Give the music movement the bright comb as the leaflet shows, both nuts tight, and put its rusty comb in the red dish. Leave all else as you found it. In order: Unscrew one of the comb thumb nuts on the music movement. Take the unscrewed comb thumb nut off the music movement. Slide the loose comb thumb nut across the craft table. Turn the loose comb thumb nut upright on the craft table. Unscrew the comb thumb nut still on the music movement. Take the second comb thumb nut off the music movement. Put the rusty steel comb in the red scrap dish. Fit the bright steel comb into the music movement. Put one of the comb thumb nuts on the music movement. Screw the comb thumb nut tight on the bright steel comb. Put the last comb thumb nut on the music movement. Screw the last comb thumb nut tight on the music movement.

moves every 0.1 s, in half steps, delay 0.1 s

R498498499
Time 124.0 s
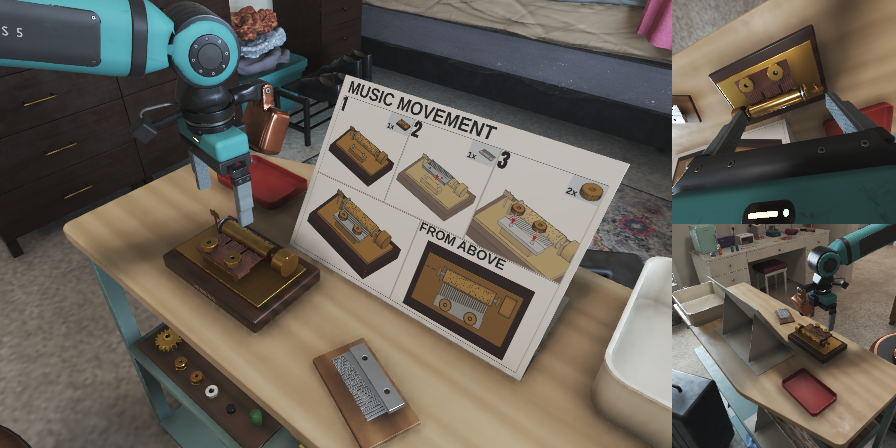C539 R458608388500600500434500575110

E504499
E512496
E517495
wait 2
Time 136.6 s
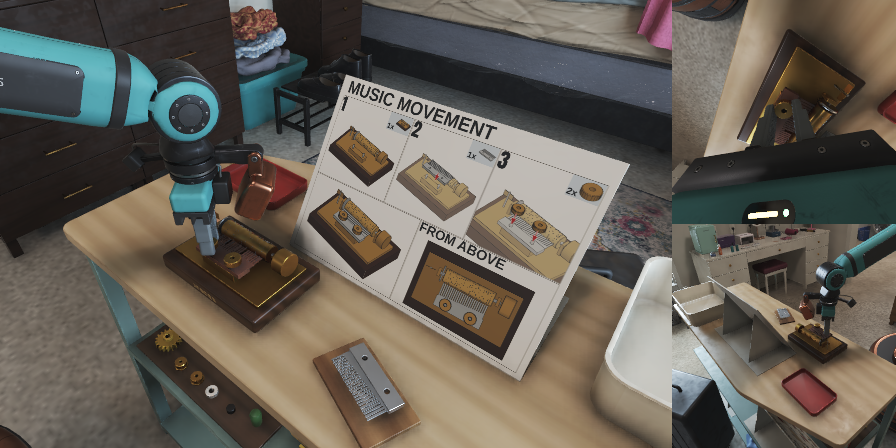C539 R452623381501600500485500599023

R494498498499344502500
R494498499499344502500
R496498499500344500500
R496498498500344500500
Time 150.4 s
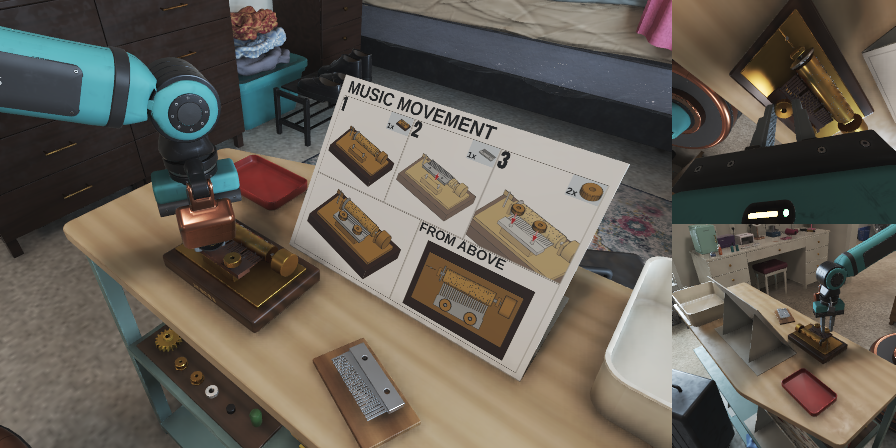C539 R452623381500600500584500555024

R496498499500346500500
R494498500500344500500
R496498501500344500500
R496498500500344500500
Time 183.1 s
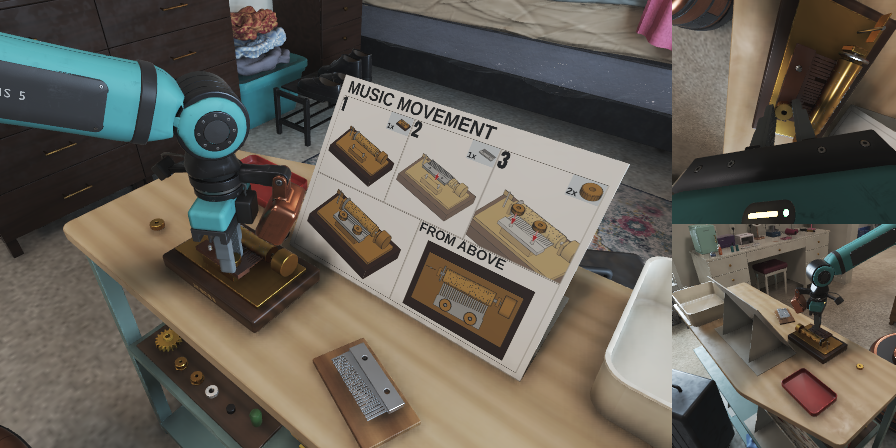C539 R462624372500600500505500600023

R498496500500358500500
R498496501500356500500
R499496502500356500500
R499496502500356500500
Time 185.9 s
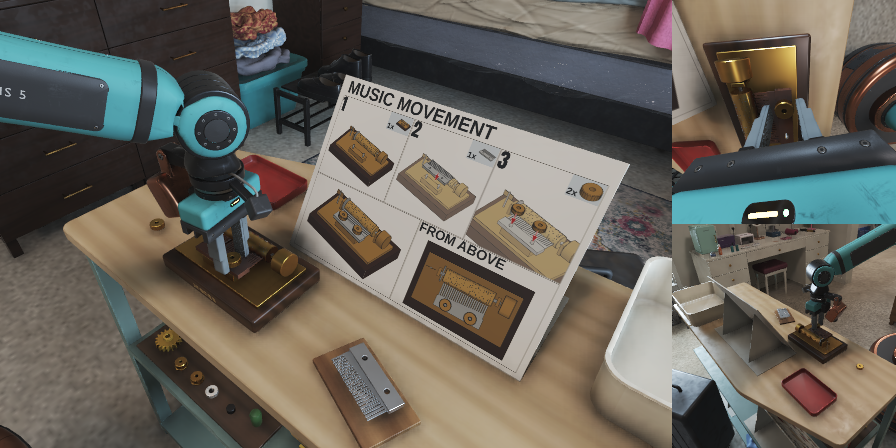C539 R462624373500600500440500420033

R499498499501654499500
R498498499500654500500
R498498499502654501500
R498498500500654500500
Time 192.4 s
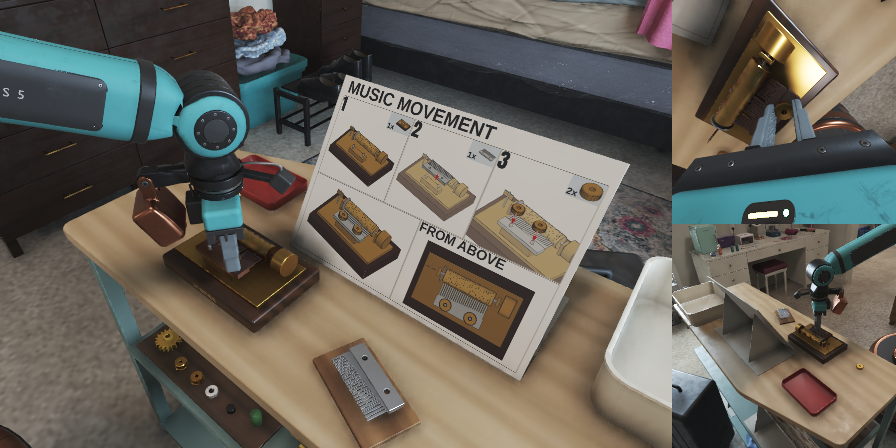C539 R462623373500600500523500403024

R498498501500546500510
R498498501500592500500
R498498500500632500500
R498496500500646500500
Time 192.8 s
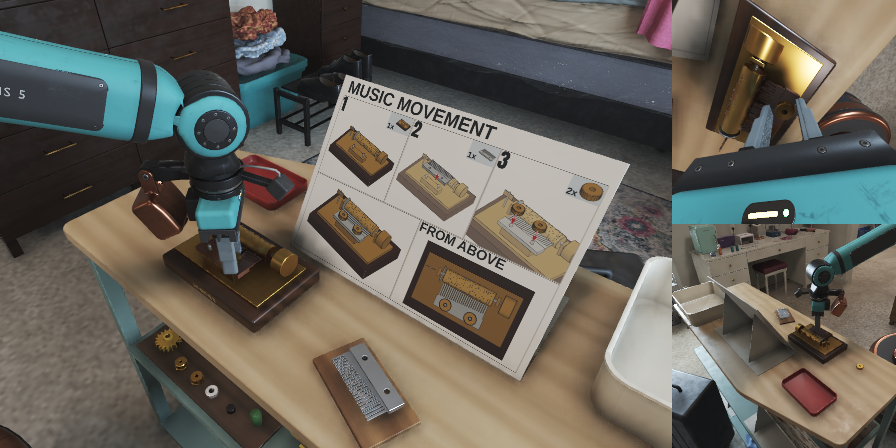C539 R462623373500600500496500400034

R498496498500652500500
R497496499502654499500
R497498499502654499500
R497498500500654500500
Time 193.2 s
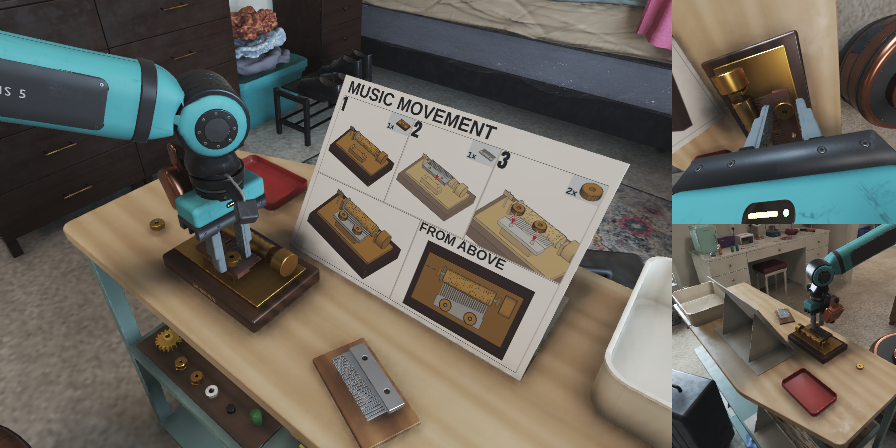C539 R462623373500600500424500435034

R497498500500654500500
R498498499500654500500
R498496500500654500500
R498496498502654500500
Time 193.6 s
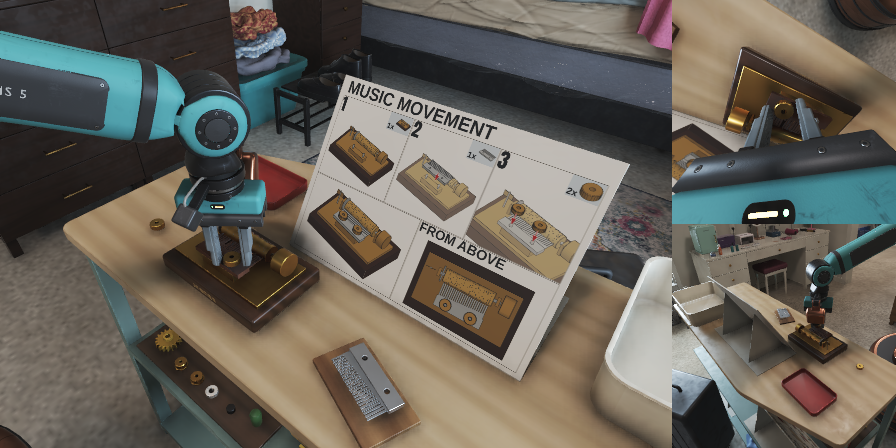C539 R462623373500600500401500512034

R498498500502654500500
R497498499500654500500
R497498500500652500500
R498498499498652499500
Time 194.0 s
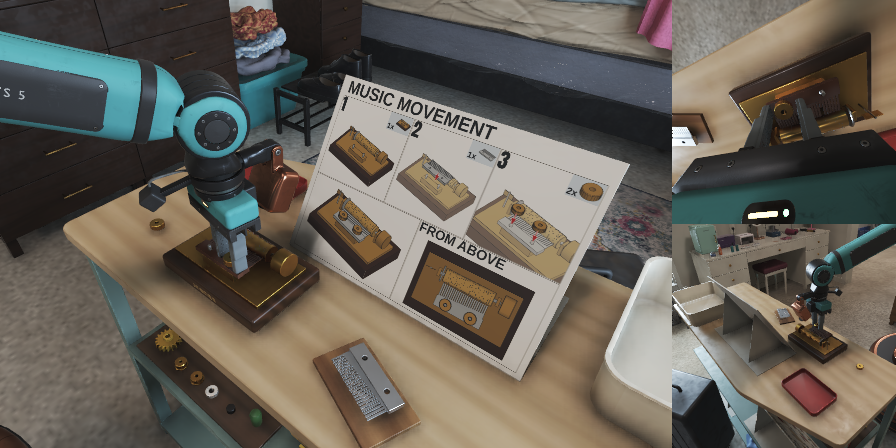C539 R462623373500600500451499587034

R498498499498654499500
R498496499500654500500
R498496502500654500500
R498496500500654500500
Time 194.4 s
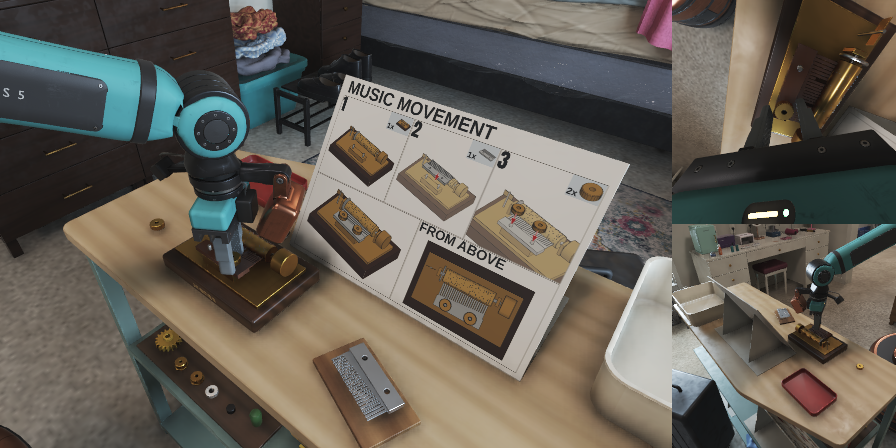C539 R462623373500600500522500598034

R498498501500654500500
R498498501500654500500
R497498500500654500500
R498498499499654502500
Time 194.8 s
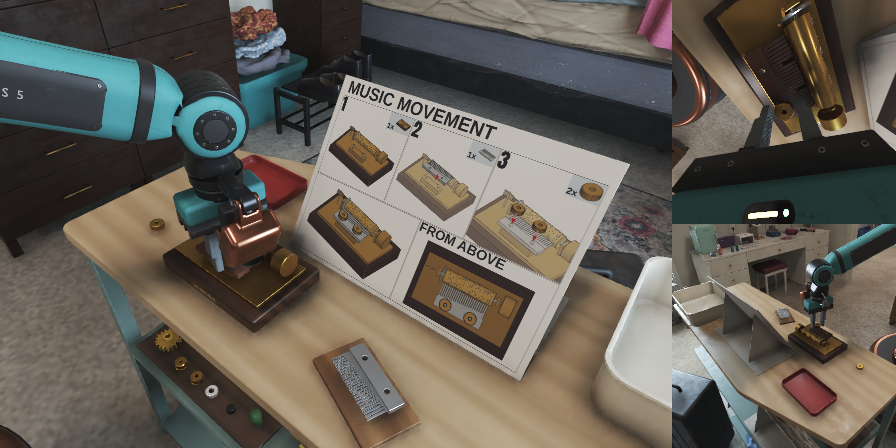C539 R462623373500600500592499540034

R498498499499654502500
R500498500500654502500
R498498500500654500500
R498496500500646500500
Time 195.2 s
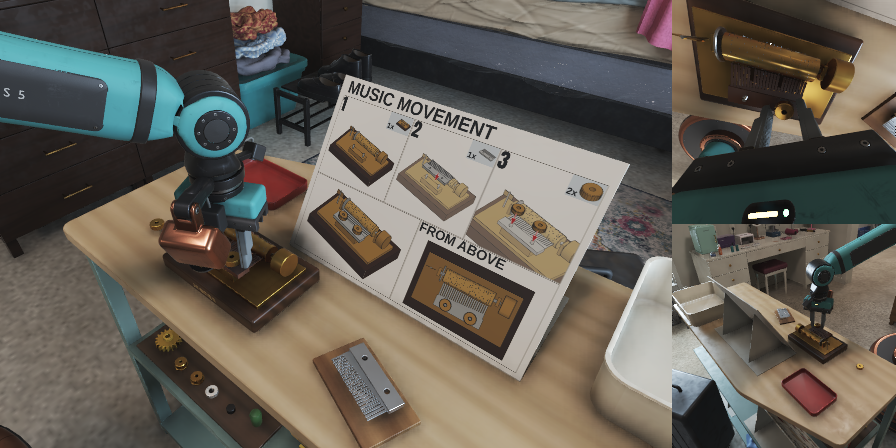C539 R462623373500600500595500468034

R497496499500606500500
R497498500500562500500
hold
hold
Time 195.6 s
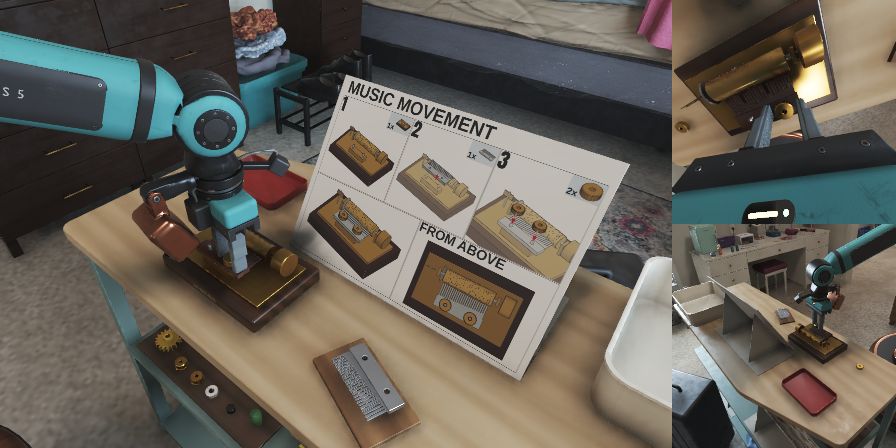C539 R462623373500600500563500422034

hold
R500496500500500500466
hold
hold
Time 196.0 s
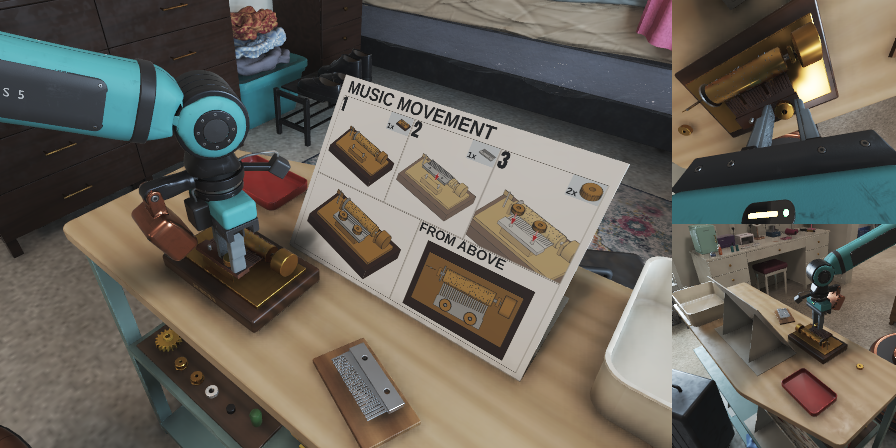C539 R462623373500600500562500421024

hold
R497496500500492500500
R497496500500454500500
R497496500500408500500
R497496500500372500500
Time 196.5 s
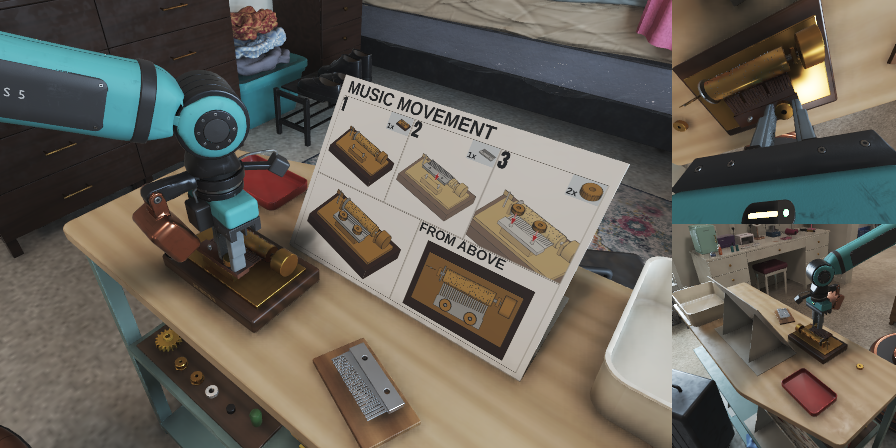C539 R462623373500600500576500435023

R497496500500354500500
R498496501500348500500
R498496501500346500500
R498496500500346500500
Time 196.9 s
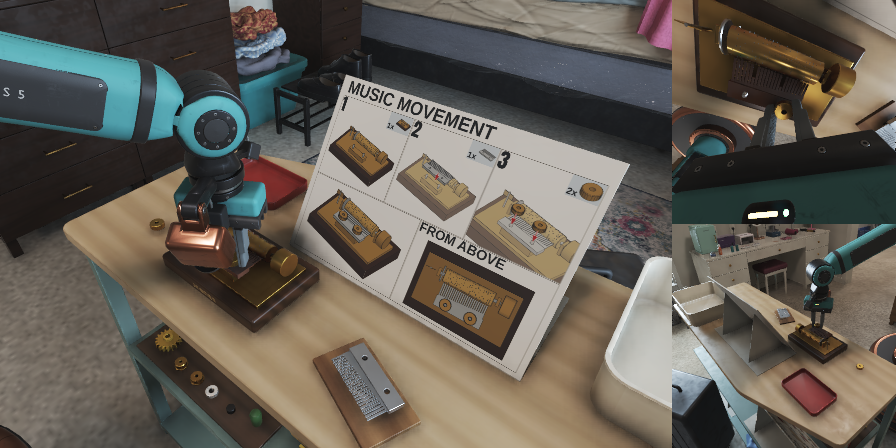C539 R462623373500600500600500498023

R498496500500346500500
R498496499500346500500
R497496501500346500500
R497496500500346500500
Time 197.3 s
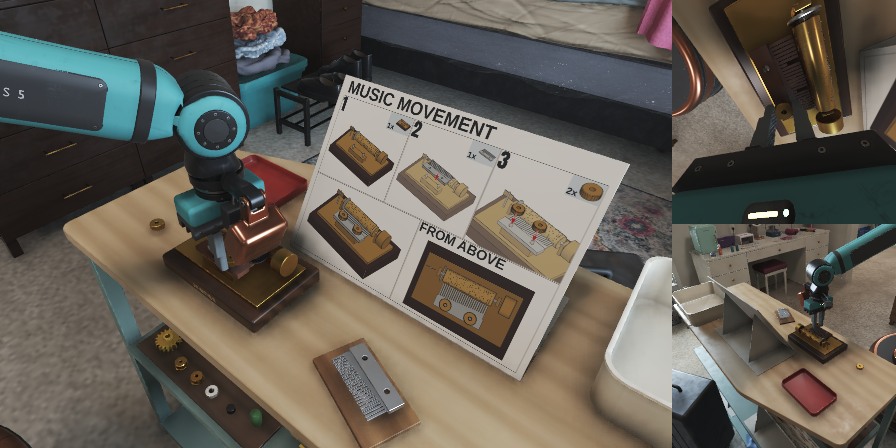C539 R462623373500600500568500573023

R498496501500346500500
R498496501500346500500
R498496500500346500500
R498496500500346500500
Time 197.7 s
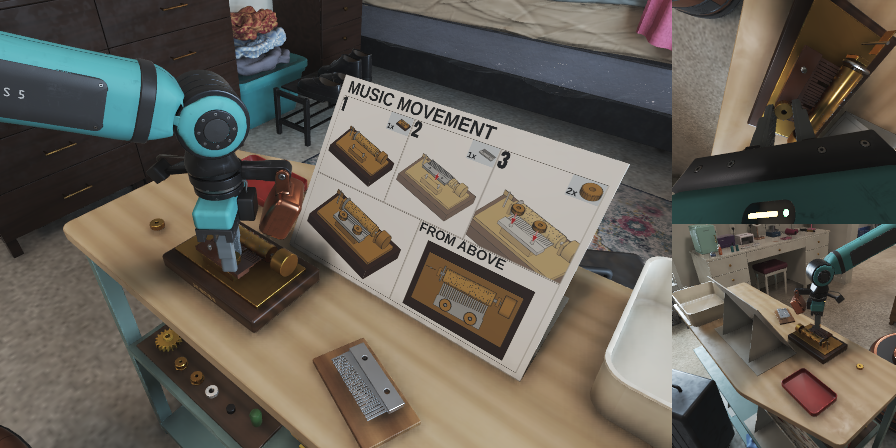C539 R462623373500600500481500598023

R498496500500346500500
R497496501500346500500
R497496501500346500500
R497496500500346500500
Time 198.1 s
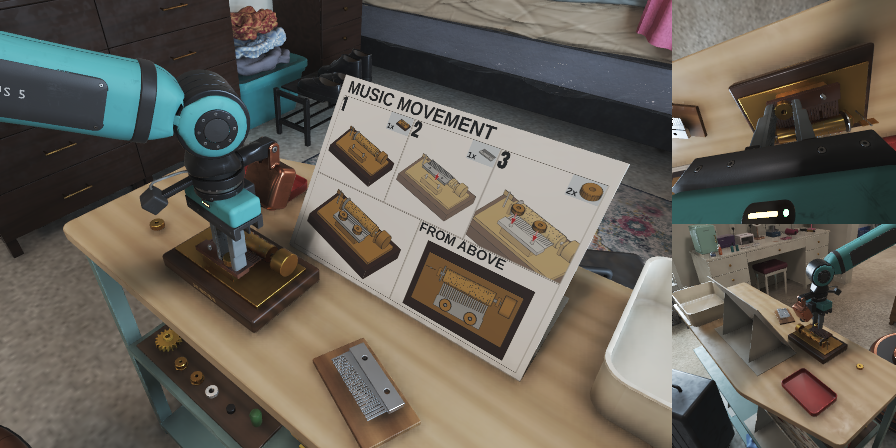C539 R462623373500600500420500561023

R498496501502346499500
R498496501502346499500
R498496500500348500500
R498496500500348500500
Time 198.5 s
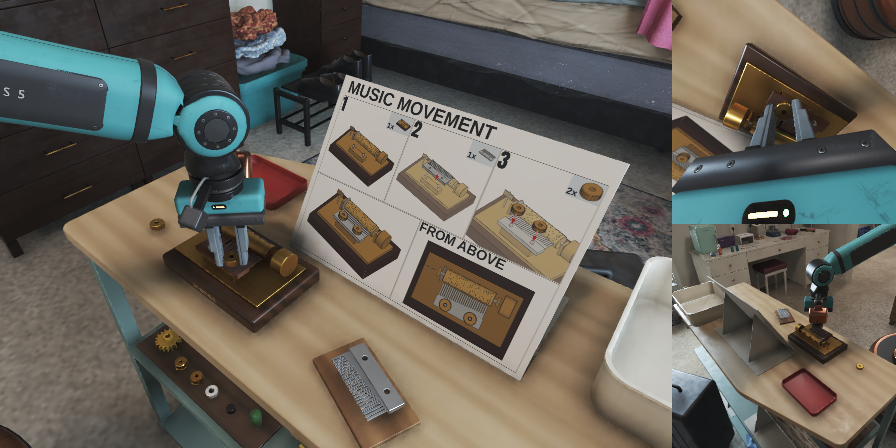C539 R462623373500600500402500482023

R498496501500346500500
R497496501500346500500
R497496500500346500500
R498496501500346500500
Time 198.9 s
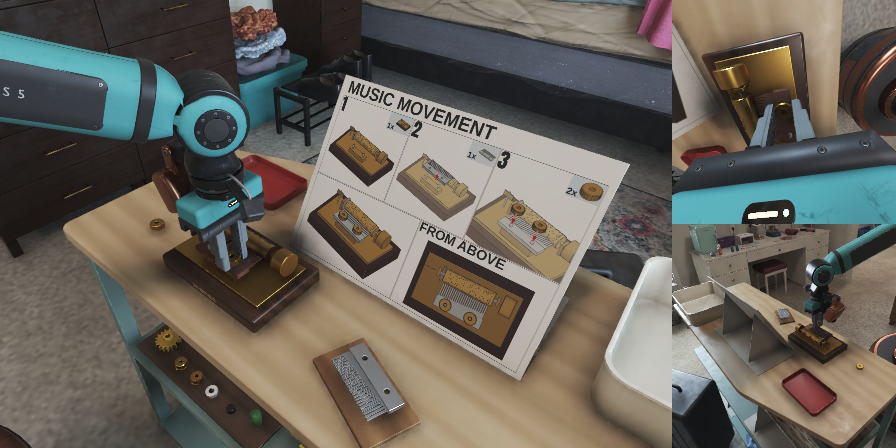C539 R462623373500600500447500415023

R498496501500354500500
R498496500500392500500
hold
R498496500500474500500
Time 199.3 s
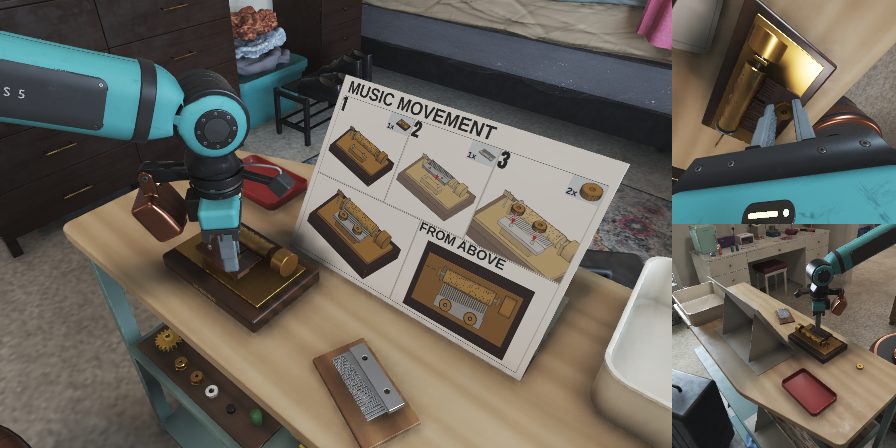C539 R462623373500600500517500401023

hold
hold
hold
R498496501500546500510
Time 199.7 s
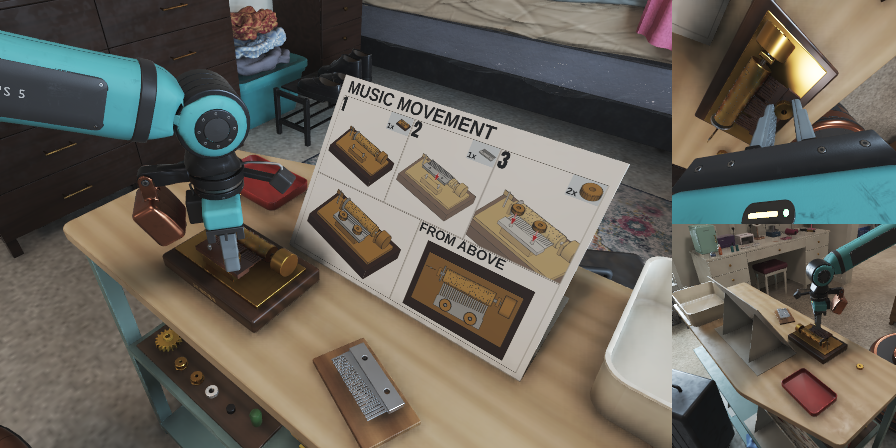C539 R462623373500600500523500403023

R498496501500592500500
R498498500500632500500
R498500500500646500500
R498498498500652500500
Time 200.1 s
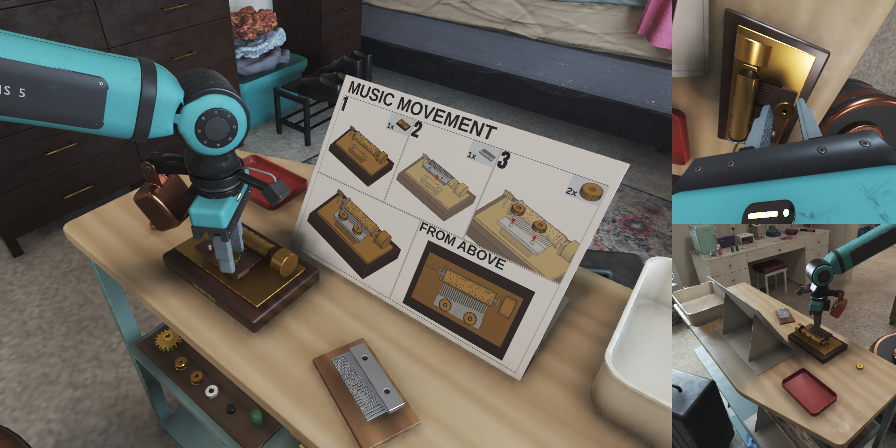C539 R462623373500600500477500403033

R497498499500654500500
R497498499502654499500
R497498500501654499500
R498498499500654500500
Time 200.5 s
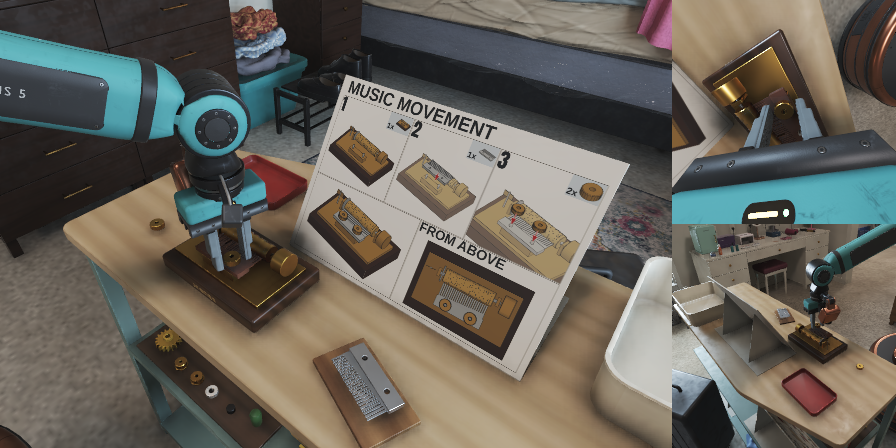C539 R462623373500600500413500451033

R498496499500654500500
R498496500500654500500
R498496500500654500500
R498498500500654500500
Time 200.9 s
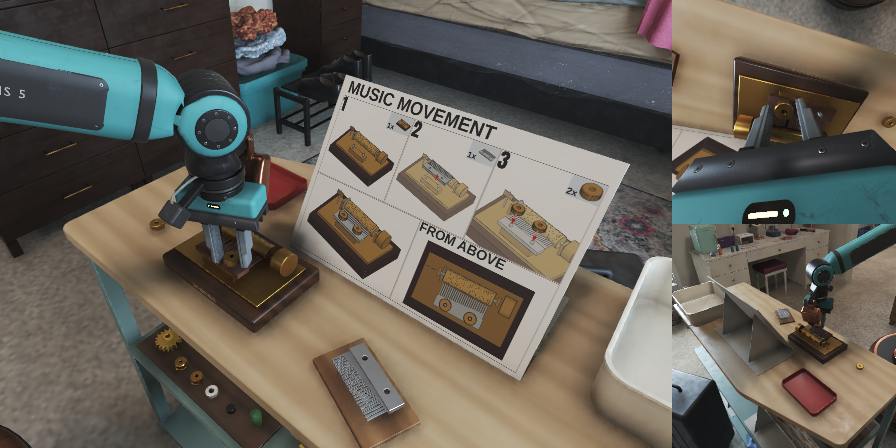C539 R462623373500600500405500532033

R498498501500654500500
R497498500500654500500
R498498499498654499500
R498498499498654499500
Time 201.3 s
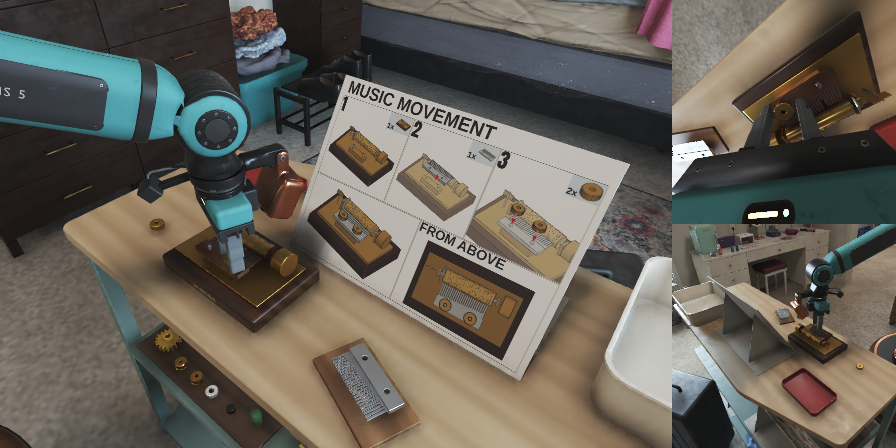C539 R462623373500600500471499596033

R498498499500654500500
R498498500500654500500
R498496500500654500500
R498496501500652500500
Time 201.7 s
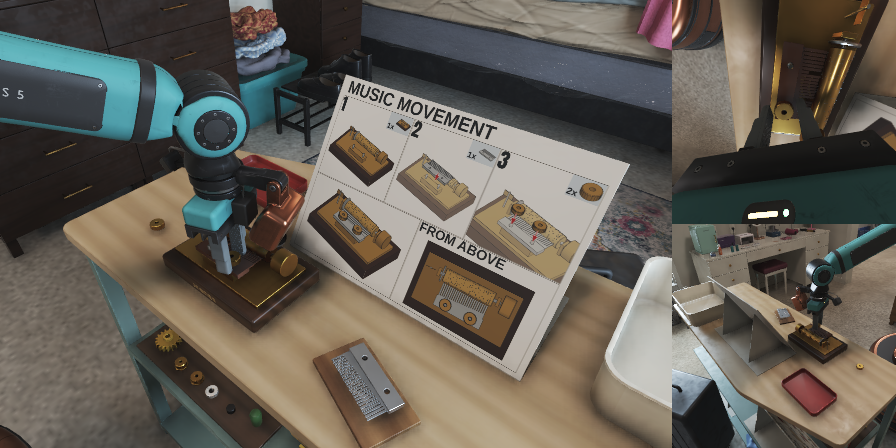C539 R462623373500600501542500591033

R498496501500652500500
R497498500500652500500
R498498499499654502500
R498498499499654502500
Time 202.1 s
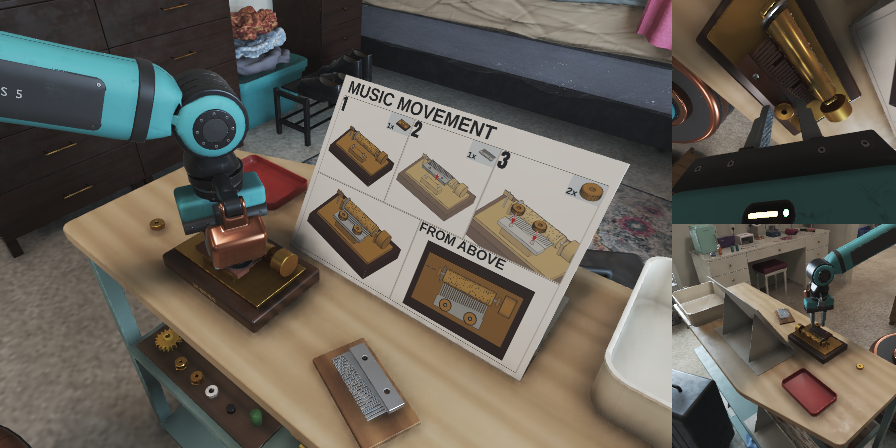C539 R462623373500600501595499531033

R500498500500654502500
R498498500500654500500
R498498500500646500500
R497498499500608500500
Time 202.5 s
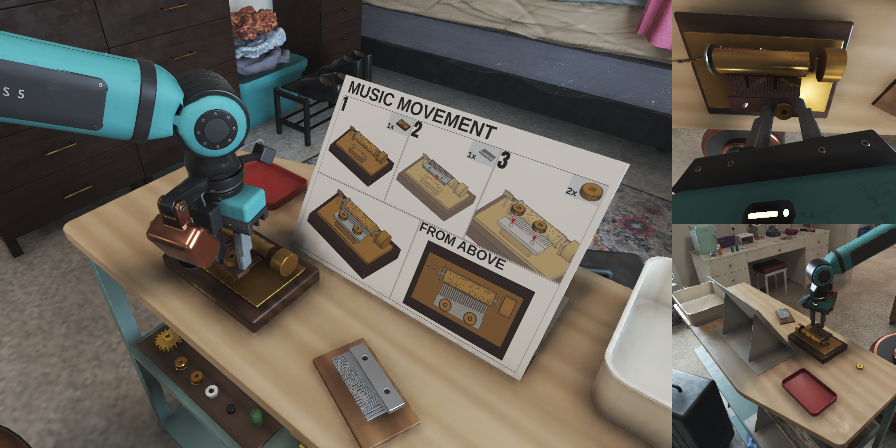C539 R462623373500600500586500450033

hold
R499498499500526500500
hold
hold
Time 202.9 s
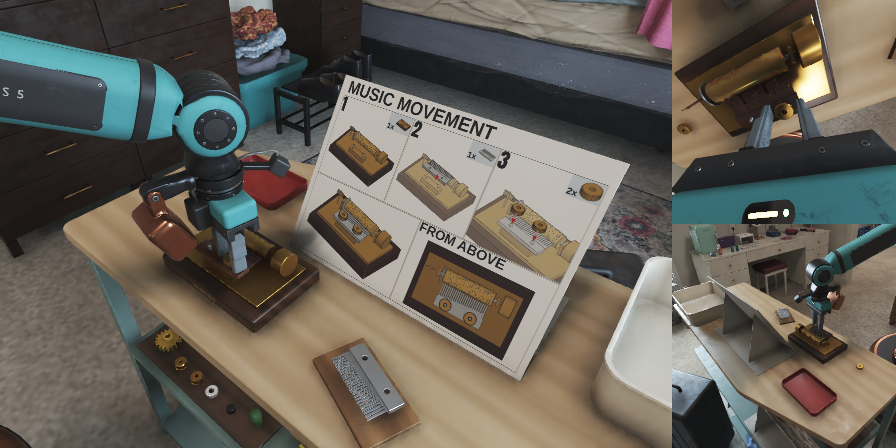C539 R462623373500600500562500422033

R497496500500500500467
hold
hold
hold
R497496500500492500500
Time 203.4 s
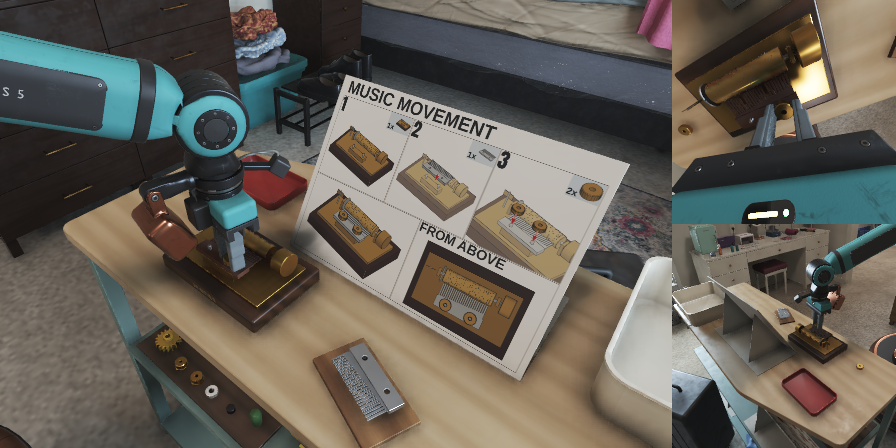C539 R462623373500600500562500422024

R497496500500454500500
R497496500500408500500
R497496500500372500500
R498496501500354500500
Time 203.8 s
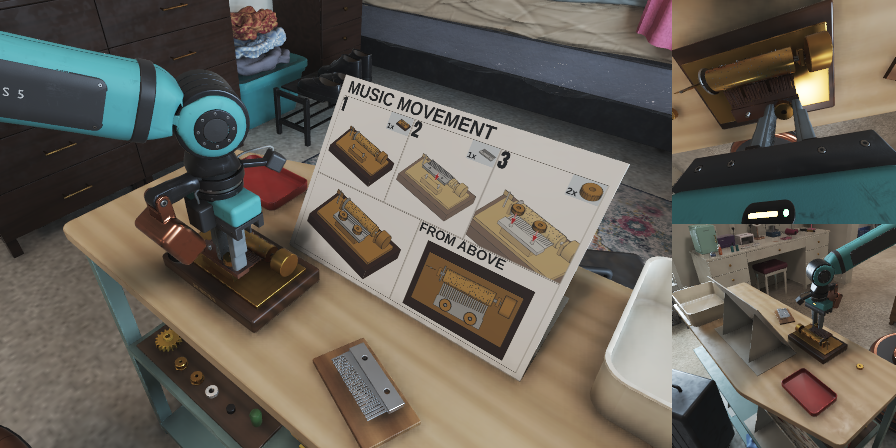C539 R462623373500600500586500450024

R498496501500350500500
R498496501500348500500
R498496500500346500500
R498496500500346500500
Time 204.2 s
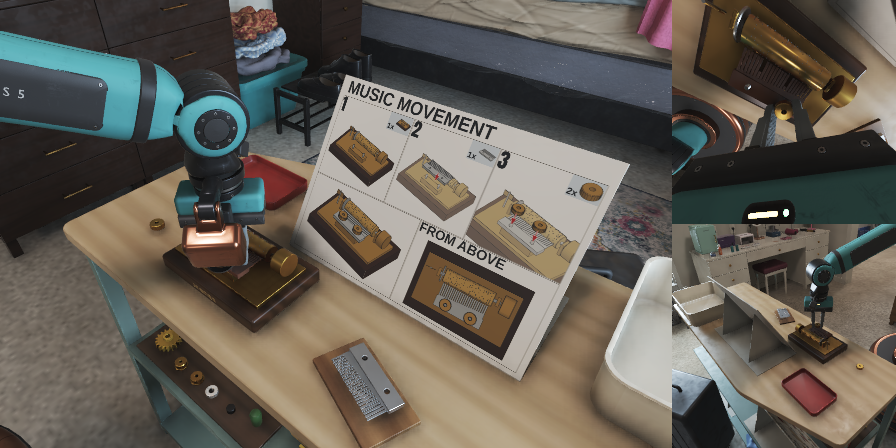C539 R462623373500600500596500529024

R498496501500346500500
R497496501500346500500
R497496500500346500500
R498496501500346500500
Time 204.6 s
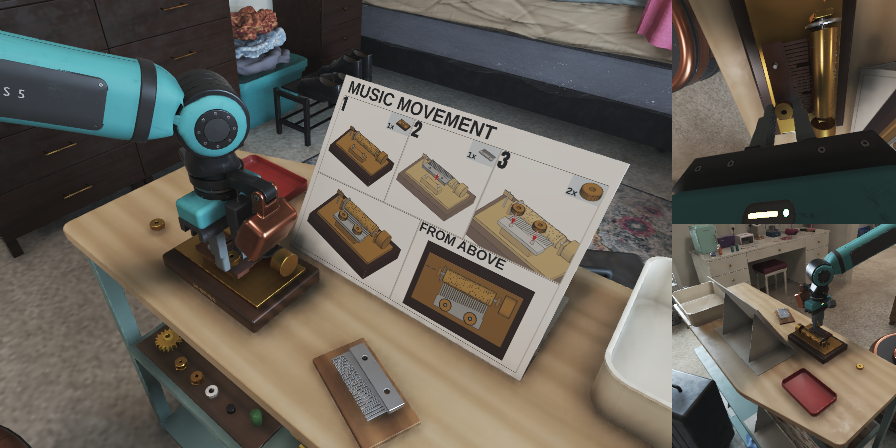C539 R462623373500600500552500586024

R498496501500346500500
R498496500500346500500
R498496500500346500500
R498496500500346500500
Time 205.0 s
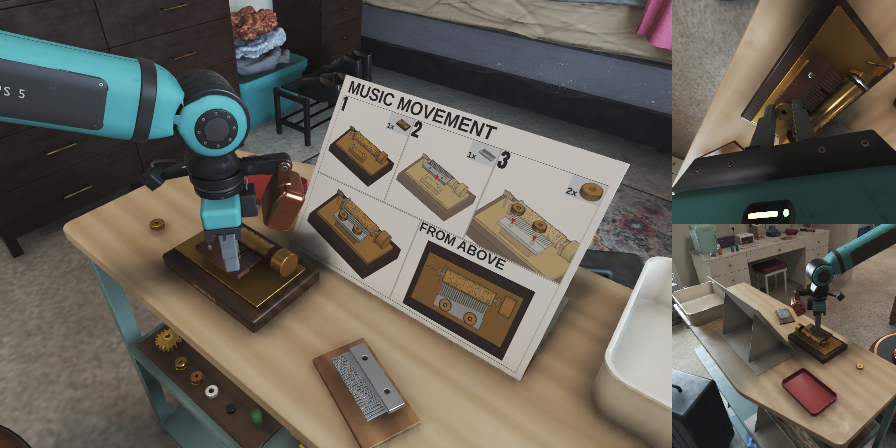C539 R462623373500600500471500596024

R497496501500346500500
R497496501501346498500
R497496500501346499500
R498496501500346500500
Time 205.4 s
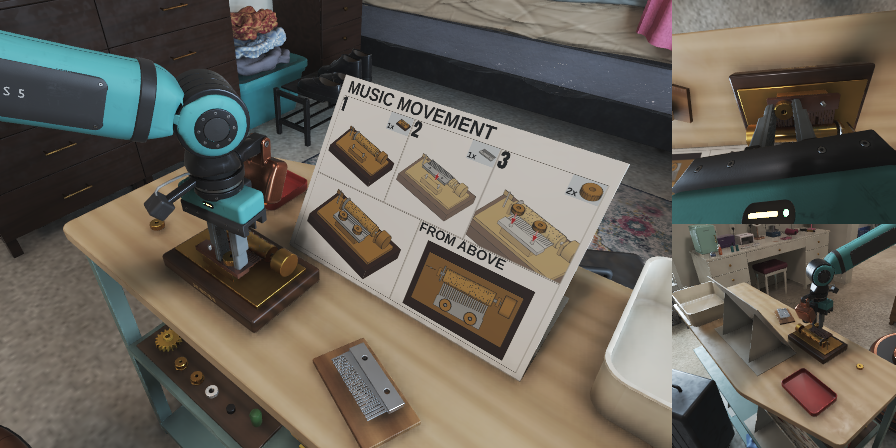C539 R462623373500600500406500533024

R498496501500346500500
R498496500500346500500
R498496500500346500500
R498496499500346500500
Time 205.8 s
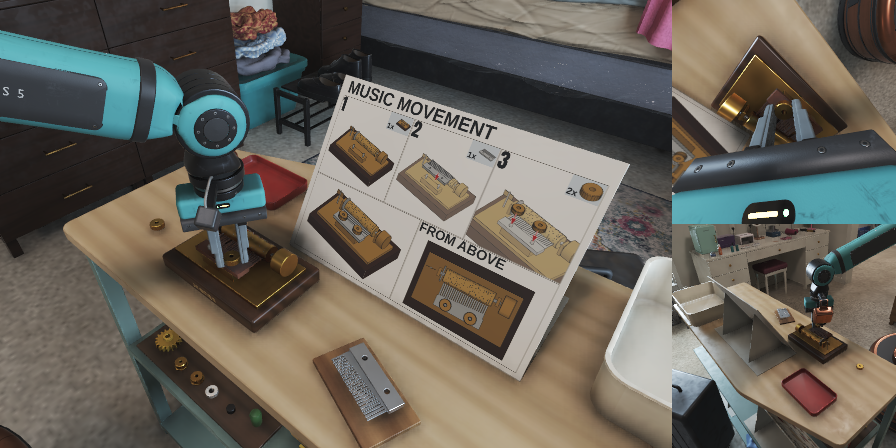C539 R462623373500600500408500462024

R497496501500346500500
R497496500500346500500
R498496501500346500500
R498496501500354500500
